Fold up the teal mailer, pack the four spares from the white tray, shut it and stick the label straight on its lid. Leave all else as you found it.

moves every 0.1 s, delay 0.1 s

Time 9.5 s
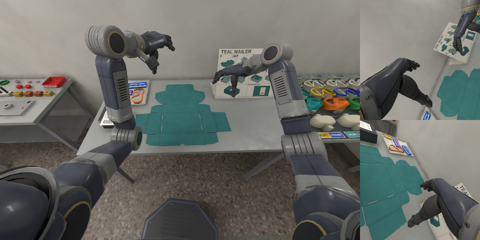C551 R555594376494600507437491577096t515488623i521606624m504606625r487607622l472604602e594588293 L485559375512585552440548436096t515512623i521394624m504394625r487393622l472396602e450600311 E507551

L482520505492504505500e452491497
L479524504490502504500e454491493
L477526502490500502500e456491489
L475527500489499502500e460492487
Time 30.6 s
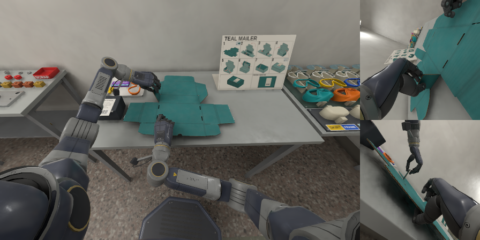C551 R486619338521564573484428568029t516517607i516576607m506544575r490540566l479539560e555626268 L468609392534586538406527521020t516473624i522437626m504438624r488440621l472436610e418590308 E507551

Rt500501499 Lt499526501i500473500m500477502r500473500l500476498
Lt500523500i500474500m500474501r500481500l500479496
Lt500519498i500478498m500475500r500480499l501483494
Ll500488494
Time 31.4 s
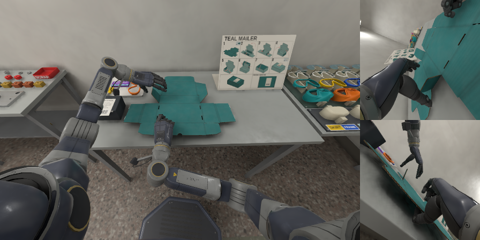C551 R486619338521564573484428568028t516518606i516576607m506544575r490540566l479539560e555626268 L468609392534586538406527521096t515512623i521394624m504394625r488394622l472397603e418590308 E507551

L501499488497498502500e492502494
L502499479494495504500
L502499475493494504500
L504499476493495504500
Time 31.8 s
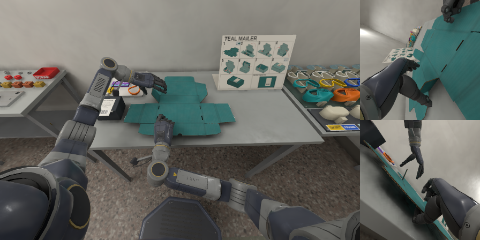C551 R486620338521564573484428568028t516517606i516576607m506544575r490540566l479539560e555626268 L468610385529590534404525515096t515512623i521394624m504394625r488393622l472397603e414593304 E507551

L511501482492495504500
L519505488492494504500
L523506491493494504500
L523506491493495504500
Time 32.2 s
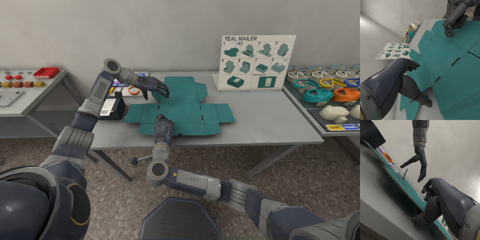C551 R486620338521564573484428568028t516517606i516576607m506544575r490540566l479539560e555626268 L473611378520595525402520503096t515512623i521394624m504394625r488393622l472397603e414595303 E507551

L522506494493495504500
L523507496493495504500e508494509
L523507497493495504500
L521507498493494504500
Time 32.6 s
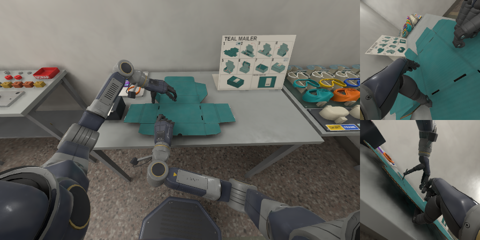C551 R486620338521564573484428568028t516517606i516576607m506544575r490540566l479539560e555626268 L482614376513598517401515495096t515512623i521394624m504394625r488393622l472397603e417594305 E507551

L516508499493494504500
L510510499493495504500
L508511500493495504500
L507511501494495504500
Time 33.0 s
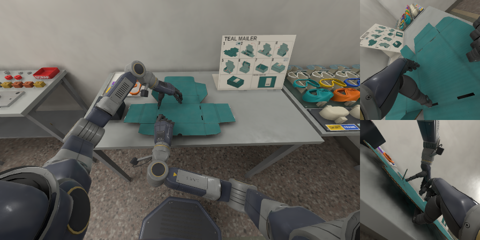C551 R486620338521564573484428568028t516517606i516576607m506544575r490540566l479539560e554626268 L489619375505600505401506484096t515512623i521394624m504394625r488393622l472397603e422591310 E507551

L504515500496497502500
L502519499
Rt499500500 L501519498
L499519499t501498501
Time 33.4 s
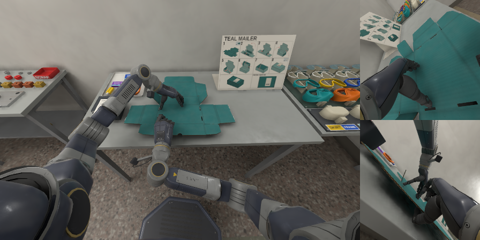C551 R486620338521564573484428568029t517516607i516576607m506544575r490540566l479539560e554626268 L491625376502600501402503480096t514515622i521394624m504394625r488393622l472397603e424593310 E507551

Rt499502499 L498519499
Rt498502498 L497519499499500500500t502495502m500499501
Rt498503498 Lt502494502
Lt502493503m500498501
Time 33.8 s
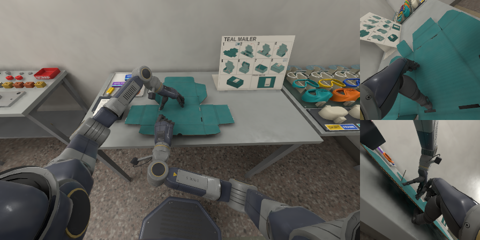C551 R486620339521564574484428567029t517516607i516576607m506544575r490540566l479539560e555626269 L491626377503600502402503480096t514516621i521394624m504395625r488393622l472397603e424593311 E507551

Lt503492503
Rt498502498 L497517498
L497511498t503491503
Rt498502498 L497504497t503491503
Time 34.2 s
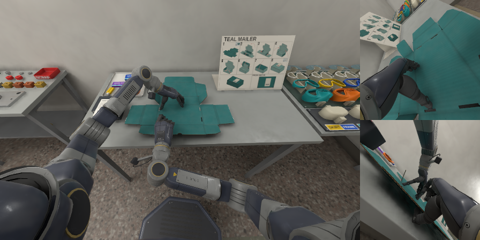C551 R486620339521564574484428567028t516517607i516576607m506544575r490540566l479539560e555626269 L490625377502600501402502480096t514514622i521394624m505393625r488393622l472397603e424593311 E507551

L496496493499501499500m499499501e493499498
L495490489500502499500t503492502m499501501
L497493485m500501500
L500500485t503499501
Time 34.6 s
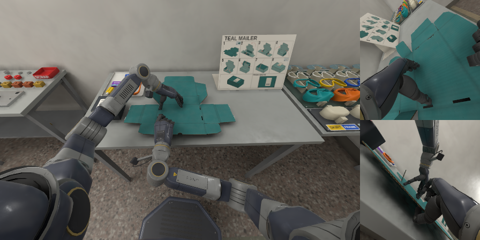C551 R486619338521564574484428568026t515519606i516576607m506544575r490540566l479539560e555626268 L489622372501600501402502482096t516506625i521394624m504393626r488393622l472397603e421592309 E507551

Rt500499499 L501509490t502502500
L500516495t503503500
Rt500499499 L499520498t504502500
L498522498499500499500t505502500
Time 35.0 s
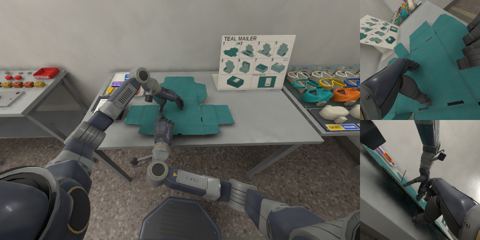C551 R486620339521564574484428568028t517517606i516576607m506544575r490540566l479539560e554626268 L489625370501600502402502482096t513510624i521394624m504394625r488393622l472397603e420595308 E507551

L497521498t505502500
Lt506502500m500500501
hold
hold
R499493503495499501500t497501498 Lt507502500
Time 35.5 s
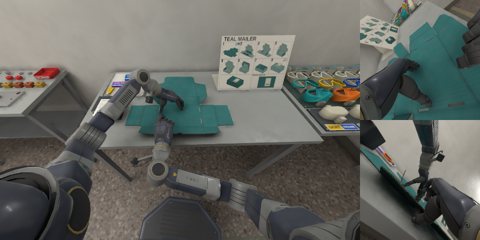C551 R486620339521564574484428567029t517517607i516576607m506544575r490540566l479539560e554626269 L490625371502600502402503482096t514511623i521394624m504394625r488393622l472397603e421596308 E507551

R500489507491497502500
R512487510487493503500
R526487514485491503500
R536489518485491503500 Lt507502499
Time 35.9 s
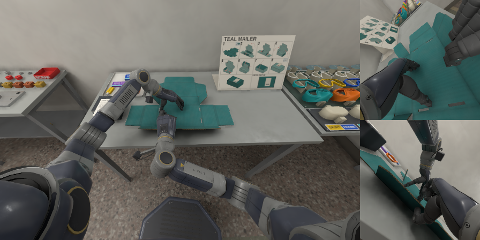C551 R491616343513577563480440577028t517517606i516576607m506544575r490540566l479539560e558626269 L490625371502600502402503482096t514511623i521394624m504394625r488393622l472397603e421595308 E507551

R539491521485491503500e523498499 Lm499499502
R537492523485491503500e522494508 Lt508503499
R534494526485490503500e521490514
R529500528485490503500t497501499
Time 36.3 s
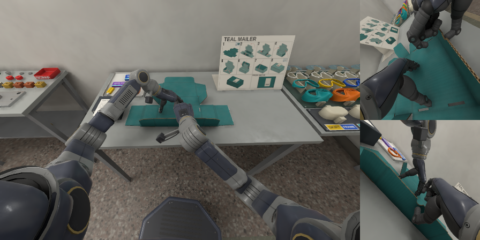C550 R505612351501589546471456585028t516518606i516576607m506544575r490540566l479539560e567624272 L490626371503600503402504483096t514511623i521394624m504394625r488393622l472397603e421596308 E507551

R524506530485491504500 Lt509504499m500499501
R518512528485491504500 Lt510504499
R513517525486491503500t498500499
R508520521491494502500 Lt512504499
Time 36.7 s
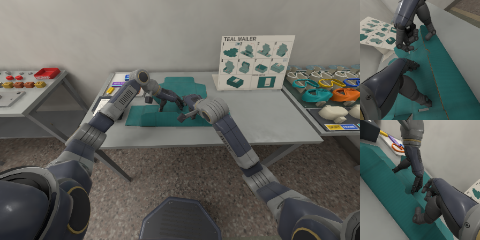C551 R513616361491596525460473588027t516518606i516576607m506544575r490540566l479539560e572618279 L489626371503600503402504483096t514512623i521394624m504394626r488393622l472397603e421596308 E507551

R505520517 Lt511504499
R504524514 Lt509504498m501498500
R503527512t497499499
R502528510t496498500
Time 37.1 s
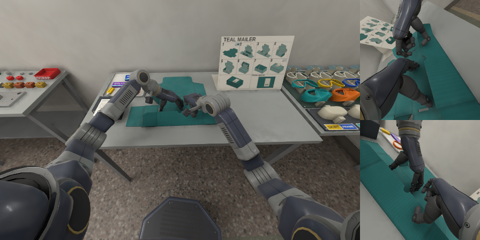C550 R514619367489597524459474587026t517520605i516576607m506544575r490540566l479539560e573617281 L489626372503600503402503482096t515513623i521394624m501391625r488393622l472397603e421596309 E507551

R502527508499499500500 Lt510503499m503502501
R503517505501494502500t496496501 Lt508503499m504502501
R505504499505489505500 Lt507502500m504503502
R509492489507486508500t496495501 L497518500t505502500m504504502
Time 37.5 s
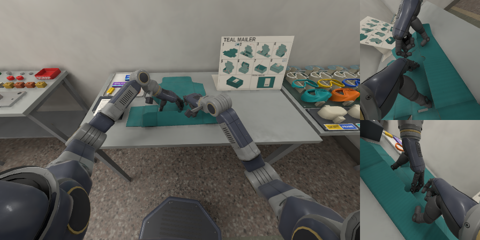C550 R514618365484595526452469582026t516520606i516576607m506544575r490540566l479539560e575618278 L490626371503600503402503482096t515514622i521394624m504391625r488393622l472397603e421596308 E507551

R513482477508485509500t496495501 Lt504501500
R517481465508484508500e513513467 Lm501504502
R522487458508484508500 Lt501499500
R528497457508485508500t501500499 Lm500505502
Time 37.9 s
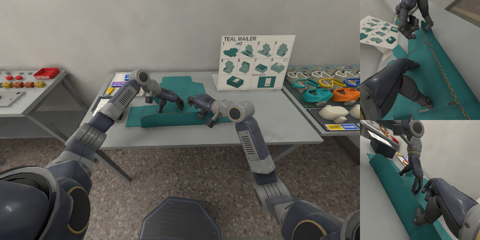C551 R521610351467589532440454565030t513515607i516576607m506544575r490540566l479539560e579624263 L489626371503600502402504482096t516515622i521394624m505392625r488393622l472397603e420596307 E507551

R532505461507485508500t502501499 Lt502498500
R533510474507484508500t503502499 Lt502497500
R531511488507485507500 Lt503496501m500506502
R520508496504490504500 Lt505496502
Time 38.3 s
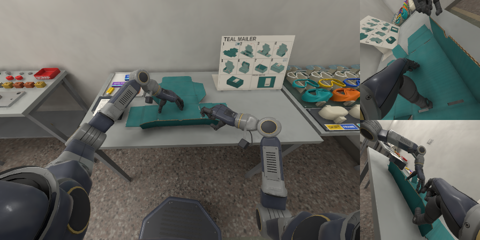C551 R534613339450580534434440544028t516517606i516576607m506544575r490540566l479539560e576629250 L489626371503600502402504482096t515515621i521394624m504391625r488393622l472397603e420596308 E507551

Lt505494502m500507502
Lt504492502m500507502
Lt503491502m500507502
Lt503490502m500509502
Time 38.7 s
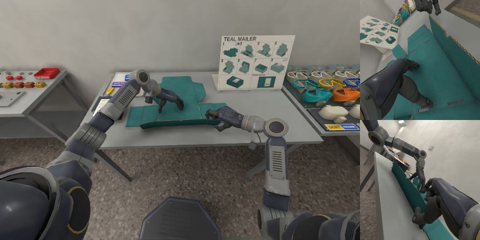C551 R536613339448579533433438541028t516518606i516576607m506544575r490540566l479539560e577629250 L489626371503600502402503482096t516514622i521394624m504391625r488393622l472397603e420596308 E507551

hold
R499502501 Lt503492502m500511502
R499502502 Lt503494501m500512502
Lt503495500m500513502
R499501501 Lt503495500
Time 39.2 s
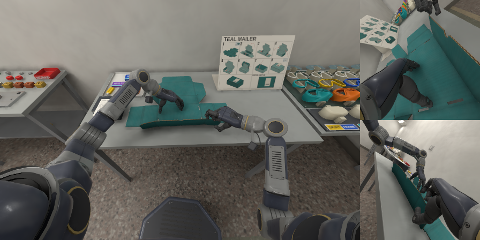C551 R536614339448579533433439541028t516518606i516576607m506544575r490540566l479539560e577629250 L489626371502600502402503482096t516513622i521394624m504390624r488393622l472397603e421596308 E507551

Lm500514503
Lt504494502m500514503
Lt503493502m500515503
Lm500515503
Lm500515503
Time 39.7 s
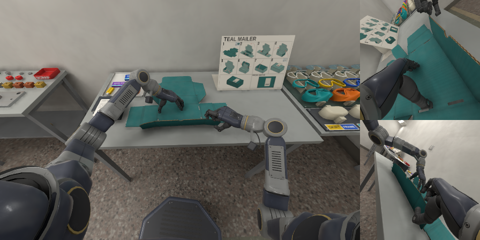C551 R536614339448579533433439541028t516518606i516576607m506544575r490540566l479539560e577629250 L489626371503600502402503483096t516515621i521394624m504391625r488393622l472397603e421596308 E507551

hold
Lm500516503
hold
Lm500517503
hold
R501501506500499500500 Lm501518503
R506504519500496500500
R509504528500495500500
R506500527 Lm501519503
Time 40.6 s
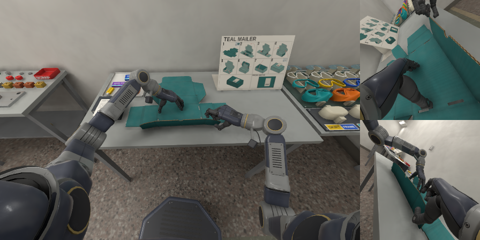C550 R537615343447579531432439539028t516518606i516576607m506544575r490540566l479539560e579627254 L489626371503600502402503482096t516515621i521394624m504392625r488393622l472397603e421596308 E507551

R501497523
R496496521 Lm500519503
R492495520 Lm500520503
R489495519
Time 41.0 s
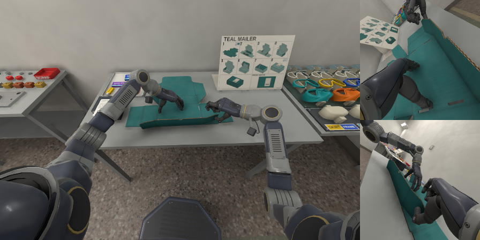C551 R538614355446579530431439538028t516517606i516576607m506544575r490540566l479539560e584621265 L489626371503600502402503482096t516515621i521394624m504392625r488393622l472397603e420596308 E507551

R486495516e503493513
R482495512e501494511 Lm500521503
R478496509e498496509 Lt503493502
R476497505
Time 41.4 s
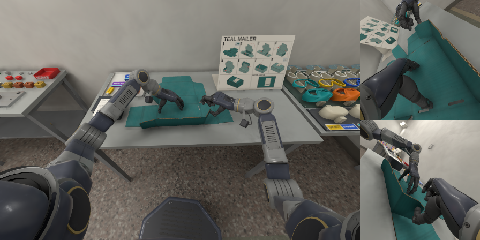C551 R531611361446579530431439538028t516517606i516576607m506544575r490540566l479539560e585619270 L489626371503600502402504483096t516515621i521394624m504392625r488393622l472397603e420596307 E507551

R476498501 Lm501521502
R477499496
R479500493 Lt503493501m501521502
R481502492
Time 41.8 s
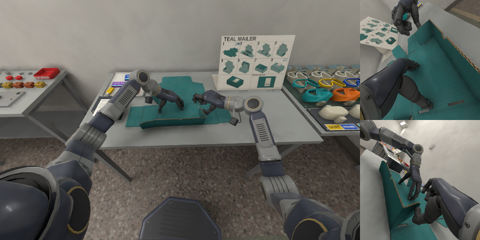C551 R521610360446579530431439538028t516517606i516576607m506544575r490540566l479539560e582620270 L490626371504600502402504483096t516516621i521394624m504393625r488393622l472397603e420596307 E507551

R489498495 L496516498498498502500
R504489503 L496511498498496502500
R517480509 L497502499498495501500t503494502
R522476508t501500500 L498490499
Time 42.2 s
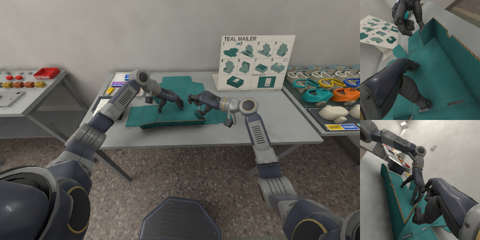C551 R520607360446579530431439538028t516518606i516576607m506544575r490540566l479539560e584618272 L489625370504600502402504479096t516512622i521394624m505398626r488393622l472397603e420596306 E507551

R518478504 L498484499t500499501m499511501
R510487500 L499486498t498502500m499491499e497490504
Lt497502500m499483498
Lt498502500m500484498
